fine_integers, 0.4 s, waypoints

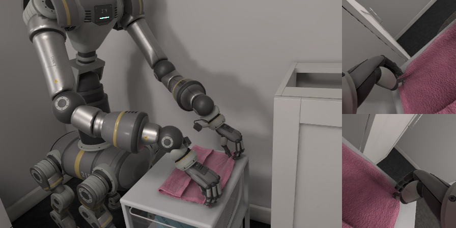R 711 -219 634, 1 0 -100, 100 5 1, 2, tips 13 32 104, 18 47 105, 3 48 105, -11 43 102, -24 44 92. L 690 10 634, 2 0 -100, -100 -5 -2, 2, tips 14 -34 103, 18 -48 105, 3 -48 104, -11 -45 103, -23 -47 92. Camera 1005 -783 1152, -53 76 -37, 84 53 -12
71056,-21862,63422,21549,22738,152,235,1310,3234,10382,1793,4684,10511,313,4773,10498,-1069,4290,10228,-2361,4449,9221,69007,1010,63361,-22718,21544,-192,190,1353,-3353,10270,1773,-4789,10453,339,-4817,10434,-1054,-4504,10250,-2327,-4671,9159

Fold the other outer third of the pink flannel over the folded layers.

70733,-22023,63279,21580,22737,97,0,1315,3689,10232,1740,4338,10412,322,4604,10419,-1065,4286,10218,-2348,4431,9219,68684,985,63205,-22725,21554,-144,0,1418,-3994,10018,1759,-4484,10360,339,-4538,10377,-1056,-4421,10256,-2327,-4572,9180
